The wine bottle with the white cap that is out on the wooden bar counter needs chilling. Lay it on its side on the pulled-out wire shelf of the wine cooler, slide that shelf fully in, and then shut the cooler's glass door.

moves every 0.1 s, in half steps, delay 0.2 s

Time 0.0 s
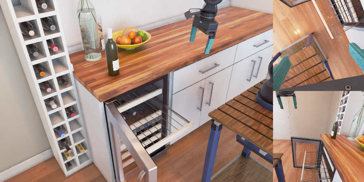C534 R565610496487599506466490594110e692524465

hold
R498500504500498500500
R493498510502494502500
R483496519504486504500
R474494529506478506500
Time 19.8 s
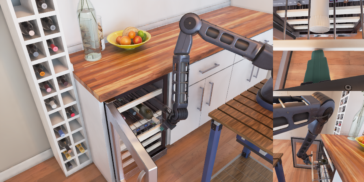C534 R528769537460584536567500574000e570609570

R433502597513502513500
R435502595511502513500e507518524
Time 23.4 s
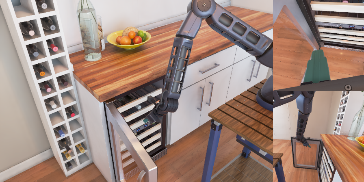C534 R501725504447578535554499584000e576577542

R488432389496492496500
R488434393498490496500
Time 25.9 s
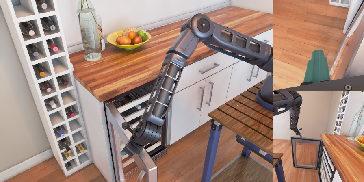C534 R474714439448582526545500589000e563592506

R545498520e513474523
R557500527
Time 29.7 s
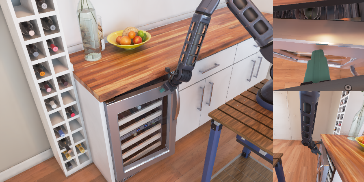C534 R530714567453576545569500572000e606557569

R482498533502504500500
R482500529
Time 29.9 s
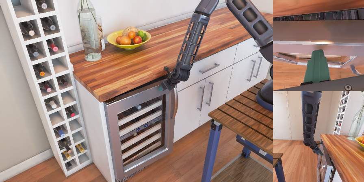C534 R528714571453575547570500571000e606558571

R485498525500502502500
R487500521500502502500
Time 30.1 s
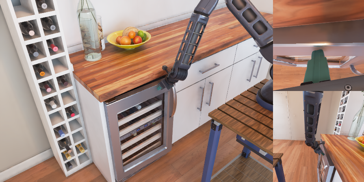C534 R526714574454575547571500570000e606559571

R491498516
R493500510502502500500
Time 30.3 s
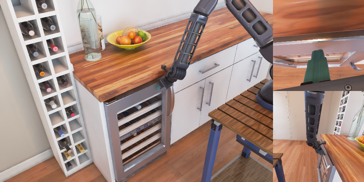C534 R525714576454575548572500570000e606559572

R496498506
hold
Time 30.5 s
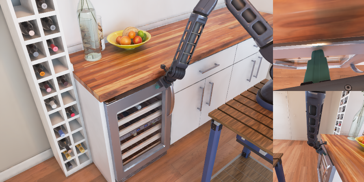C534 R524714577454575548572500569000e606560572

hold
R500496498
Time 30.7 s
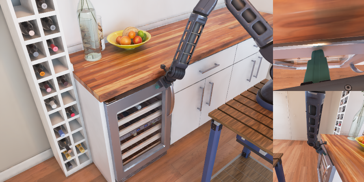C534 R524714577454575548572500569000e605560572

R507490490
R519480473
R530472458498498500530
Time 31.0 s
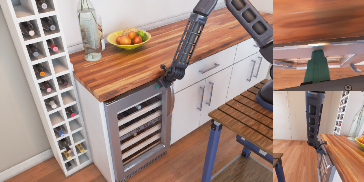C534 R524714577454575548573500569000e605559572

R541462440496498498500e532458470
R548452432494496496540
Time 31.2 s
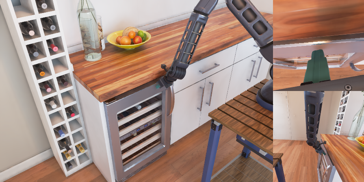C534 R526712574454574549572500569000e607556569

R552446427494494492540
R552442425492494492540
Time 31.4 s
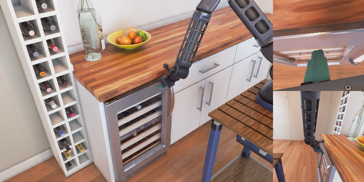C534 R530708568454575547572500570012e611551566

R550446431492494492540
R543452440492494492540
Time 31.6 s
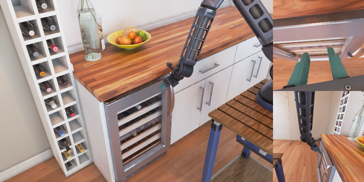C534 R534704563455577545571500571041e614548563

R530464456494496494528
R520476469496496496500
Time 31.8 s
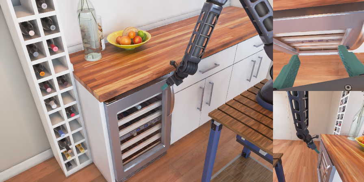C534 R540697555456580542569500573092e622539554

R511488485
hold
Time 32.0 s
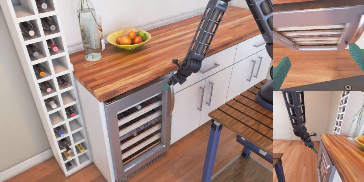C534 R543694551457581540568500573110e625537551

R500500500
hold
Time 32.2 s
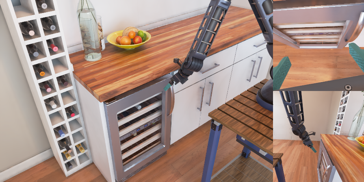C534 R544693550457582539567500574110e626536551

hold
hold
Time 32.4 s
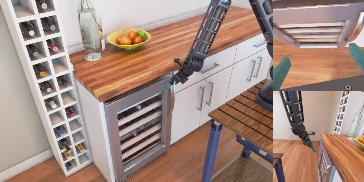C534 R544693550457582539567500574110e626536551

hold
hold
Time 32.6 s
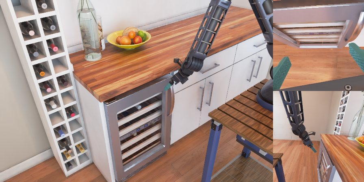C534 R544693550457582539567500574110e625536551

hold
hold
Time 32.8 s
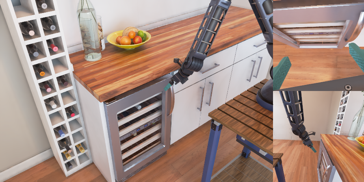C534 R544693550457582539567500574110e625536551

hold
hold
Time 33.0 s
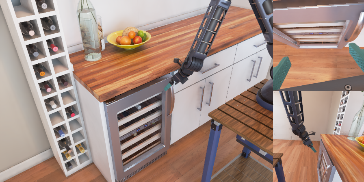C534 R544693550457582539567500574110e625536551

done
